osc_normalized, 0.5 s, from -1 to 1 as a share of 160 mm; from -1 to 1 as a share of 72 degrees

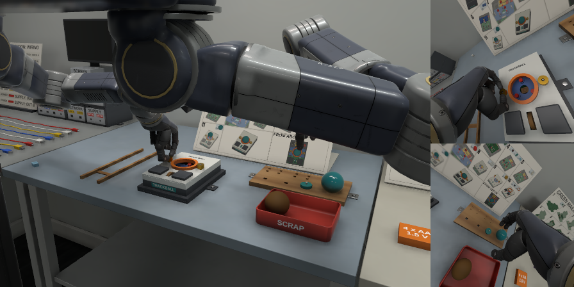R 458 -295 152, 0 0 -100, 100 0 0, 63, tips 15 8 124, 24 85 125, 7 86 126, -10 40 66, -21 40 59. L 423 46 49, 0 -1 -100, -97 -24 1, 6, tips 17 -32 106, 19 -61 108, 6 -45 62, -10 -43 56, -22 -42 51. Base. Camera -270 -466 382, 83 45 -32, 47 -88 0

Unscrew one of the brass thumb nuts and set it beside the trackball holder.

[-0.001, 0.003, 0.001, 0.000, 0.000, 0.000, -0.31, 0.000, 0.000, 0.000, 0.000, 0.000, 0.000, 0.000, 0.000, 0.000, 0.000, 0.000, 0.000, 0.000, 0.000, 0.000, 0.013, -0.001, 0.018, -0.004, -0.003, -0.612, 0.75, -0.002, 0.017, -0.001, -0.007, -0.024, 0.001, 0.000, 0.001, 0.022, 0.001, 0.008, 0.014, -0.002, 0.006, 0.006, 0.000, 0.000, 0.000]
